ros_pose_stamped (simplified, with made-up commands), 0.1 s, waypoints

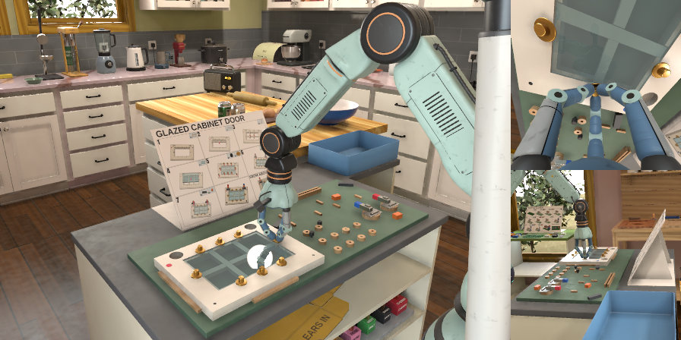R 458 76 55, 1 0 -100, 98 -22 1, 7, tips 0 -11 146, 9 5 146, -12 6 146. Base. Camera -227 728 586, 71 -60 -35, -64 -77 0
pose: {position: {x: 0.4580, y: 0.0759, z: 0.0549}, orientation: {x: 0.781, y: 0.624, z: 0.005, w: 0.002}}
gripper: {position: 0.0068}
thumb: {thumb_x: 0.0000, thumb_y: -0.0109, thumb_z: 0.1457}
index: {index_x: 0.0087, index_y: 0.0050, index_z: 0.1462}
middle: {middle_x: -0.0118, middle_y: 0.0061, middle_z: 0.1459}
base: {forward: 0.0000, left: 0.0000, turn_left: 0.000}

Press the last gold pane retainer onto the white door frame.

pose: {position: {x: 0.4578, y: 0.0756, z: 0.0537}, orientation: {x: 0.778, y: 0.628, z: 0.001, w: 0.001}}
gripper: {position: 0.0000}
thumb: {thumb_x: 0.0000, thumb_y: -0.0041, thumb_z: 0.1425}
index: {index_x: -0.0009, index_y: -0.0011, index_z: 0.1402}
middle: {middle_x: -0.0024, middle_y: -0.0004, middle_z: 0.1408}
base: {forward: -0.0007, left: 0.0004, turn_left: 0.000}
